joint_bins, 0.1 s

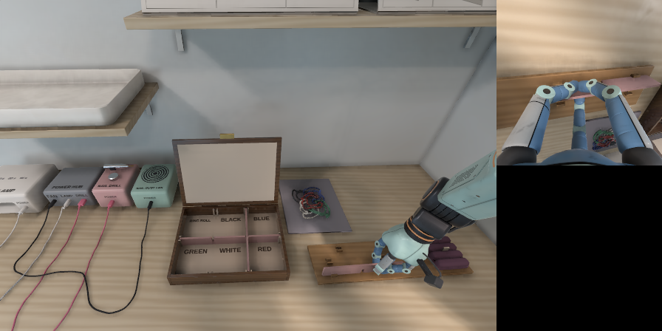R joints 35 15 119 23 46 -108, 321 -180 816, 0 21 -98, 56 81 17, 0, tips 0 -7 146, 5 2 144, -10 6 147. Torso joints 146. Base. Head -8 39. Camera 68 198 1407, 76 -11 -64, -14 -99 0

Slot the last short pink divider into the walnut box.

128 123 126 126 134 131 33 128 124 132 133 131 134 124 130 134 128 128 128 128 128 128
